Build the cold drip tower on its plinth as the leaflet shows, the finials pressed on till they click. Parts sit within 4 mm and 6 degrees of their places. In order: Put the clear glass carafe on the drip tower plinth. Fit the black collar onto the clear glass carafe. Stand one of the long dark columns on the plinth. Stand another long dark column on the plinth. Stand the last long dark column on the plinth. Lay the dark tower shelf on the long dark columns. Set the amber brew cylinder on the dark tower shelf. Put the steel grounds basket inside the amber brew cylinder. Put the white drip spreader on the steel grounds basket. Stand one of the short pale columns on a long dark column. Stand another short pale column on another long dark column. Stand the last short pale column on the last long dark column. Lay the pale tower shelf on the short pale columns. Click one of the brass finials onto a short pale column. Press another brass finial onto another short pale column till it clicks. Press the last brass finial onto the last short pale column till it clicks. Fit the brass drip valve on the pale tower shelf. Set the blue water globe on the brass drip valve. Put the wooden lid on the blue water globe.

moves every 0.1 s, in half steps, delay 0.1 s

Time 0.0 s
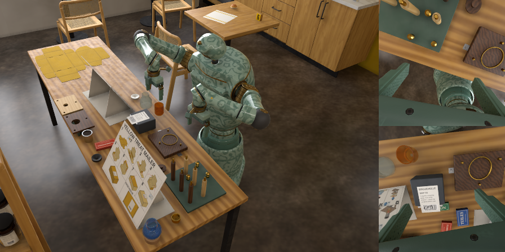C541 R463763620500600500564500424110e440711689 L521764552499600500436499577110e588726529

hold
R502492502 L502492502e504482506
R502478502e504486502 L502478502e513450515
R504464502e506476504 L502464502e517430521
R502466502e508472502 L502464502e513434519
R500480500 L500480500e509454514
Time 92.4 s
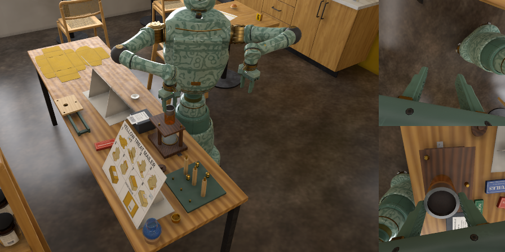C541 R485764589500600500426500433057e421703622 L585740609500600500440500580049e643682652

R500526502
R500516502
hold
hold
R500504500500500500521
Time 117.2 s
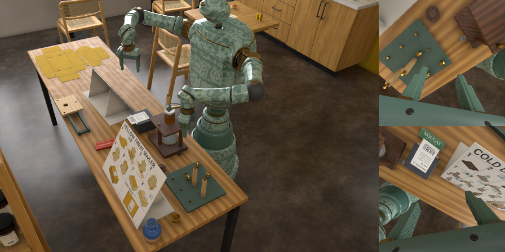C541 R428740644500600500402500519079e432690716 L508762541500600500530500595050e579694535

L537548408e528522498
L535554412
L532560424500500500500
L523558445
L512546467
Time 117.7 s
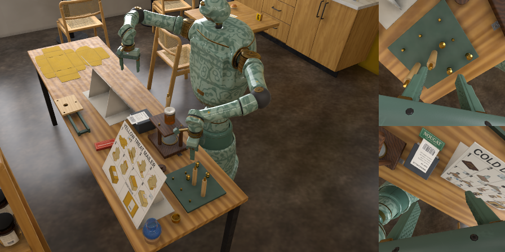C541 R428740644500600500402500519079e432689716 L517776518500600500530499595050e585702535

L503526488
L500508498
hold
hold
L498524498
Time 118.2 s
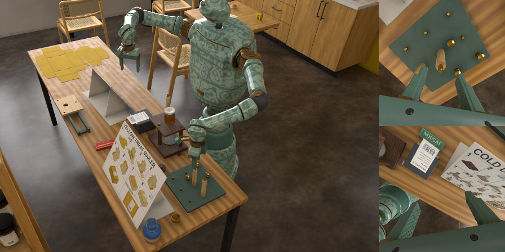C541 R428740644500600500402500519079e432689716 L519782513500600500530500595050e584705535

L496548496
L496564498
L498566500
L500562502
L500552502
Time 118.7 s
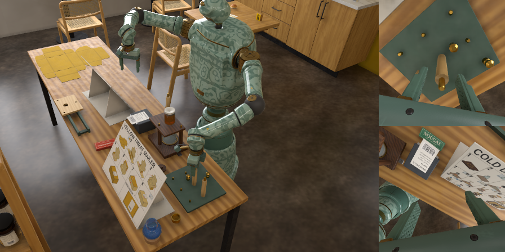C541 R428740644500600500402500518079e432689716 L518796513500600500530500595050e581711535

L502530500
hold
L502500500
L500500502500500500466
hold
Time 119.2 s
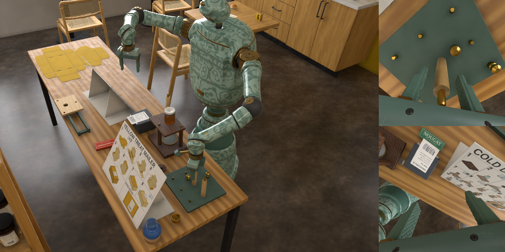C541 R428740644500600500402500519079e432689716 L518802513500600500530500595050e579715536

hold
L502498500
hold
L502498500500500500493
L500498500500500500504
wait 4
L500474502
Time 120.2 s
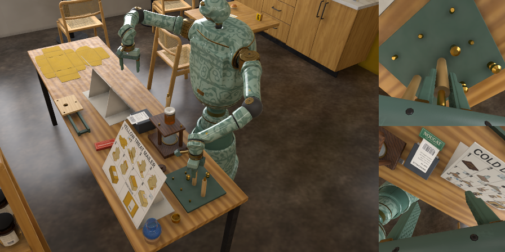C541 R428740644500600500402500519079e432689716 L518802513500600500530500595021e579715536

L498448506e514468495
L487424521e514456495
L474416538500498500500e504456496
L461414554500496500500e494458498
L454420567500494500500e482458501
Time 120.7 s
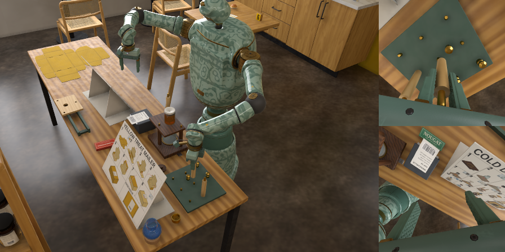C541 R428740644500600500402500519079e432690716 L515788517500600500529500596021e581707535

L448426573500494500500
L448432577500494500500
L446438581502492500500
L444440581502492500500
L443444583500494500500
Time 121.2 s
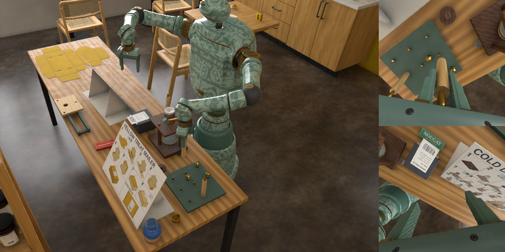C541 R428740644500600500402500519079e432689716 L503770535500600499524501597021e573697535

L443446583500494500500
L443450585500492502500
L441454585500492502500e432458530
L441460587502494500500
L441464589502494500500
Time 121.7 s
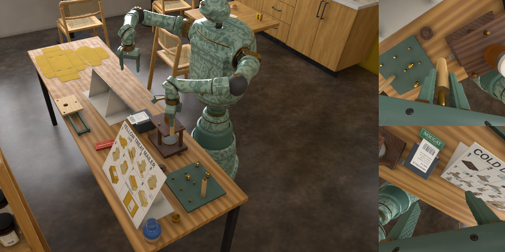C541 R428740644500600500402500519079e432689716 L488756557500600499517501599021e557688541

L439474590500494502500
L443486585500496502500
L458510566
L474526541
L489522517
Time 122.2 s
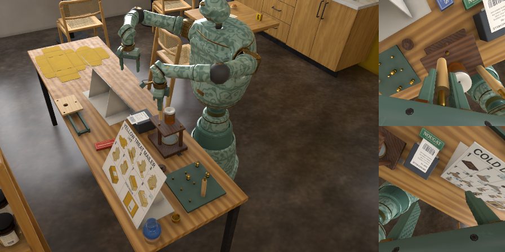C541 R428740644500600500402500518079e432690716 L473752579500600499513501599021e539683552

hold
hold
hold
L500522502
L500544502
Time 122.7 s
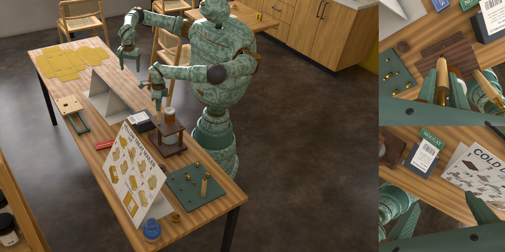C541 R428740644500600500402500518079e432690716 L472755581500600500513500599021e537685553

L502544502
L502530500
L502522500
L502520500
L500512500
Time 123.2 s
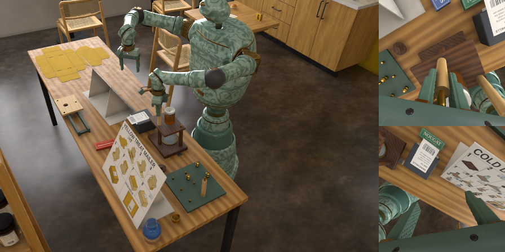C541 R428740644500600500402500519079e432690716 L472764581500600500513500599021e536690553

hold
hold
hold
L502502500500498500517
hold
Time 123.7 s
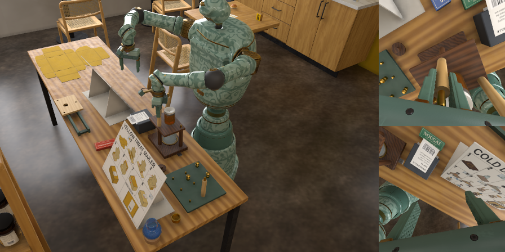C541 R428740644500600500402500519079e432690716 L472765581500600500513500599021e535691553

L502502500500500500500
hold
hold
hold
hold
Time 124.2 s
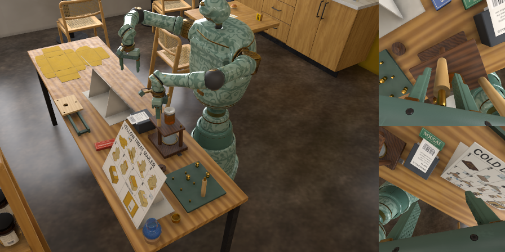C541 R428740644500600500402500519079e432690716 L472766581500600500513500599038e535691552

hold
L500476500
L500452500
L500438502
L500438502
L502436496
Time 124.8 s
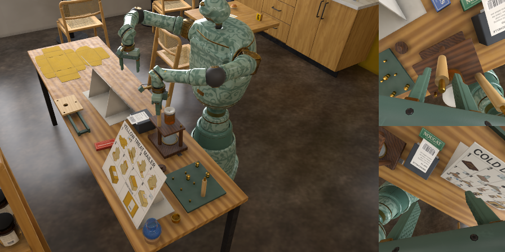C541 R428740644500600500402500519079e432690716 L472758581499600500513500599038e537687553

L509440487
L530460460
L550482429500500498500
L563502410
L565512408500500498503
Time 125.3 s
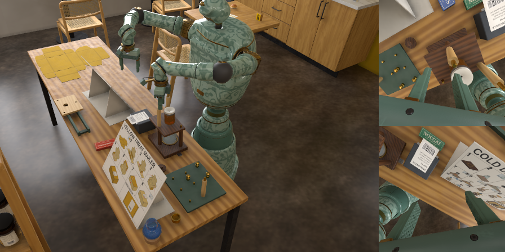C541 R428740644500600500402500519079e432690716 L477746573500600500513500599038e545681549

L565520410e574516462
L563522410e572516468
L563524410
L565526410500500500505
L565530410
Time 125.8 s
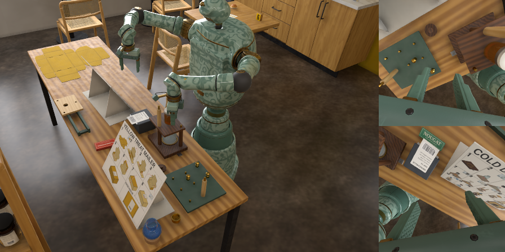C541 R428740644500600500402500519079e432690716 L493751549500600500513500599041e564685539

L563532412
L561534412
L561536412500498498504
L561538414
L561540414
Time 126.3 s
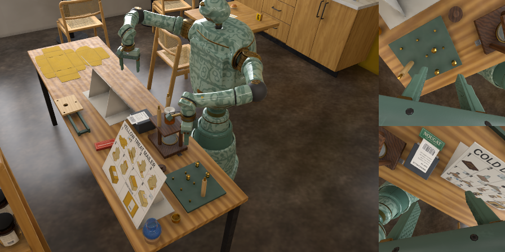C541 R428740644500600500402500519079e432690716 L509760526500600501513499599050e581694535

L559544417498500500500
L560548419
L556554423e514522499
L550558431
L533556452
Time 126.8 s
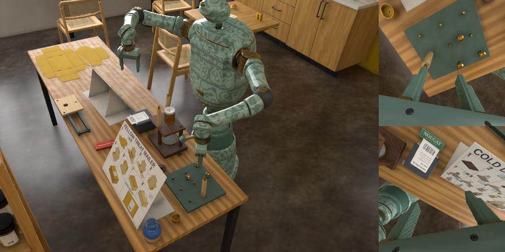C541 R428740644500600500402500518079e432690716 L525772504500600500512500599050e588701535

L521548473
L507526488
L502508498
hold
hold
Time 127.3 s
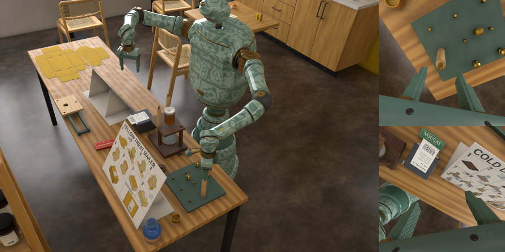C541 R428740644500600500402500519079e432690716 L530782496500600500512500599050e588706535

L496518496
L492536492
L494548494
L498550498
L502552502
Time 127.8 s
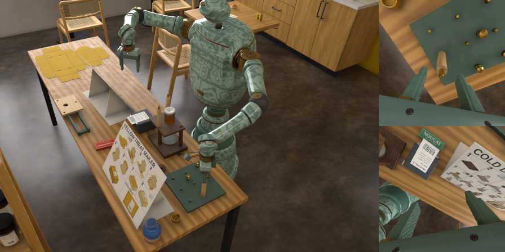C541 R428740644500600500402500519079e432690716 L528788496500600500512500599050e585709535

L500552502
L500548502
L500538500
L502522500
hold
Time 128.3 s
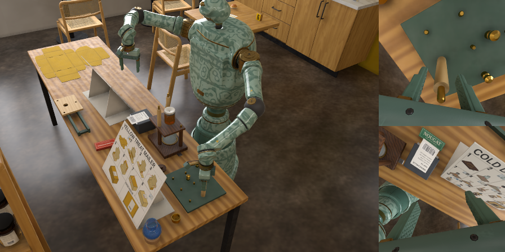C541 R428740644500600500402500518079e432690716 L528801496500600500512500599050e581715536

hold
L500498500500500500466
hold
hold
hold
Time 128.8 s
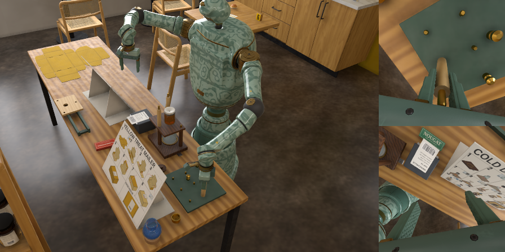C541 R428740644500600500402500519079e432690716 L528802495500600500512500599021e581716536

hold
L500498502500500500494
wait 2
L500474500
L498446506
L491424527e528452494
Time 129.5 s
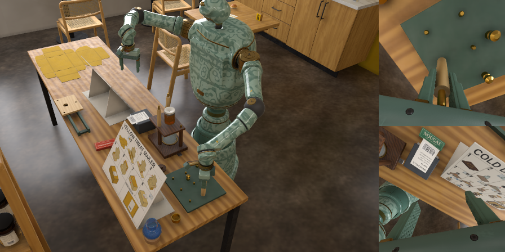C541 R428740644500600500402500519079e432690716 L528799496500600500512500599021e581715535

L483418549
L476420569
L473426582
L469434590
L467440596
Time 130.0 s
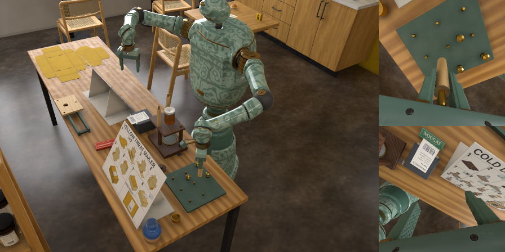C541 R428740644500600500402500519079e432690716 L523779511500600499512501599021e588704535

L467444598
L466446600e484466501
L466450602e474464501
L466454602
L464456604
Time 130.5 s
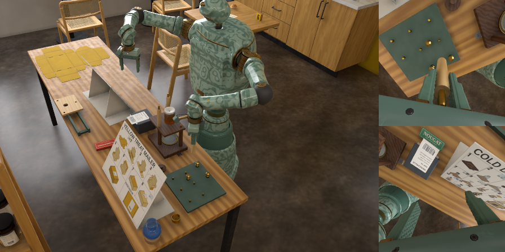C541 R428740644500600500402500519079e432690716 L515765536500600499512501599021e586696535

L464458604
L464460606
L464464606
L464470606502502502500
L466476602
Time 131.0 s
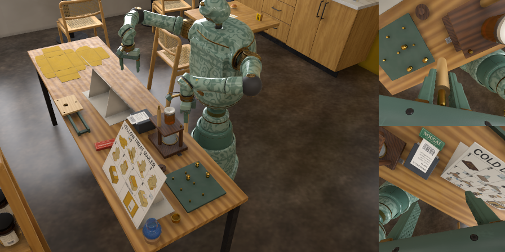C541 R428740644500600500402500519079e432690716 L506755563501600499512500599021e573687537

L475490582
L481504557
L492506531
L497502512
L500500502
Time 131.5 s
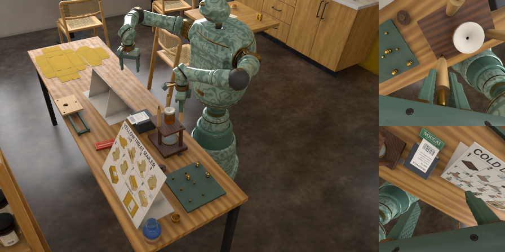C541 R428740644500600500402500518079e432690716 L501754579500600500513500599021e560683541

hold
hold
hold
L502524500
L504546500
L504546500
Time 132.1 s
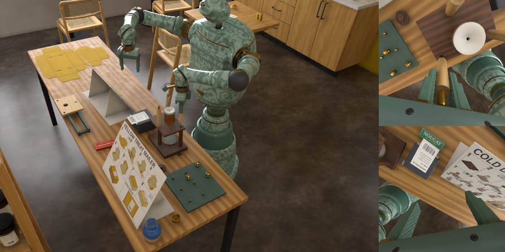C541 R428740644500600500402500519079e432690716 L501758579500600500513500599021e560684541

L502532500
L502524502
L502520502
L500512502
hold
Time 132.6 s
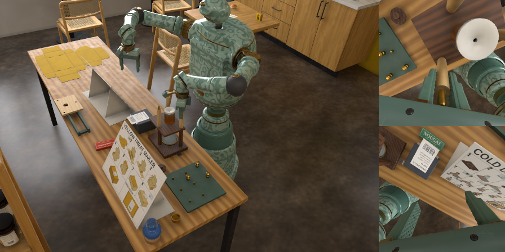C541 R428740644500600500402500519079e432690716 L501765579500600500513500599021e558690540

hold
L500500500500500500517
hold
hold
hold
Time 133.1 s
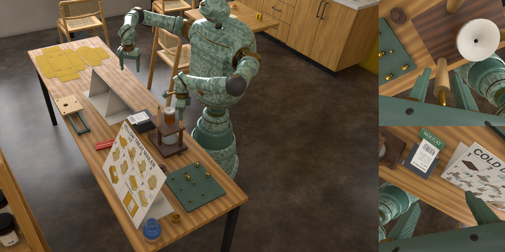C541 R428740644500600500402500519079e432690716 L501766579501600500513500599038e558690540

hold
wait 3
L502476500
L502448500
L500422500
L500410500
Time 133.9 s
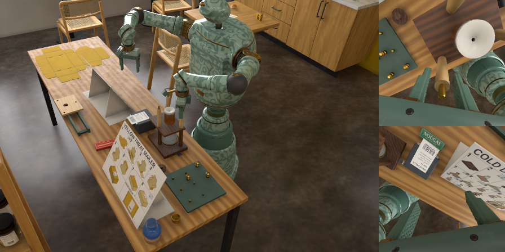C541 R428740644500600500402500519079e432690716 L501761579500600500513500599038e559687540

L500418500
L500438500
L500466500
hold
hold
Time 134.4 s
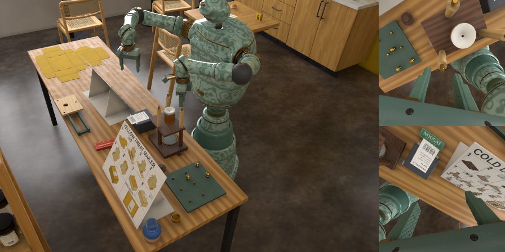C541 R428740644500600500402500519079e432690716 L501743579500600500513500599038e562677542

hold
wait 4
B500499501
L502500500 B498495506
B496489513
B494483520
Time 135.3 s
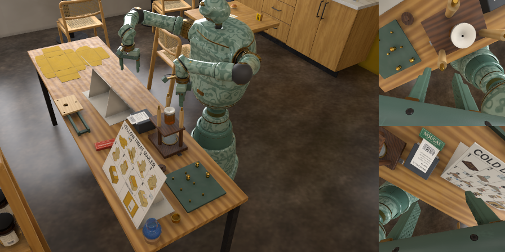C541 R428740644500600500402500518079e432690716 L501743579500600500512500599038e563677543

B493478526
B491472533
B489467539
B488463544
L500498504 B487459548
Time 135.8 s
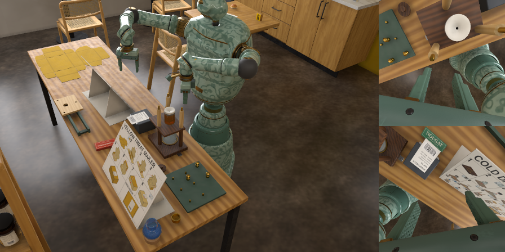C541 R426740643500600500400500508079e423690715 L506743586500600500502500600038e571677557

B487456552
B486453555
B485451558
B484449559
B485449560
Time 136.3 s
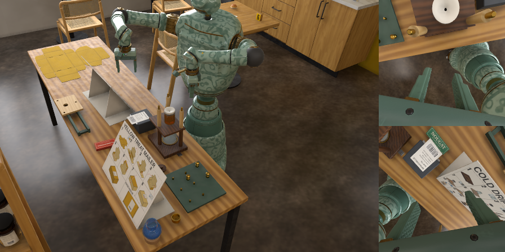C541 R424740641500600500401500489079e406690711 L513743600500600500483500599038e582677583

B485449560
B485450559
R500500500 B485451557
L500498502498500500500 B486453555
B487456552
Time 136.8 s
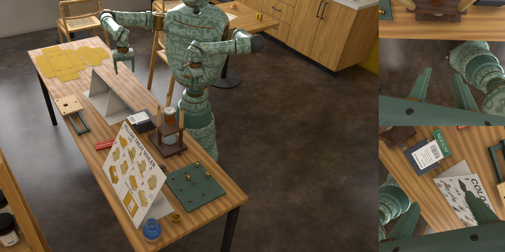C541 R421740638500600500405500468079e389690702 L517743617500600500462500593038e588677615

L500500500 B487460547
B488464542
B490469538
B492473532
B493479525
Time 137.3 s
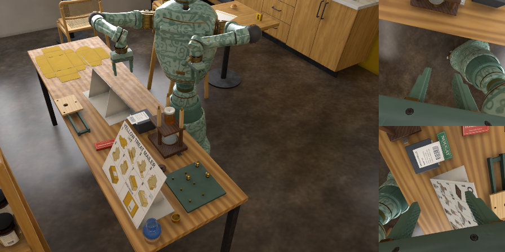C541 R420740635500600499412500452079e378690694 L518743631500600499448501585038e588677641

B494484518
B496490512
hold
hold
hold
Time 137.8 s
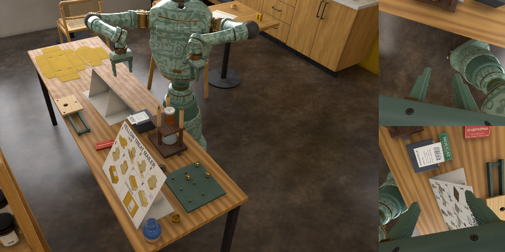C541 R419740634500600499415500447079e374690690 L517743636501600499442501582038e587677650

R484480499 L514486499
R460462498 L532470498500500502506
R428466498 L558468495500498502500
R402486499502500500500 L578478492502498500504
R388506504 L587492487
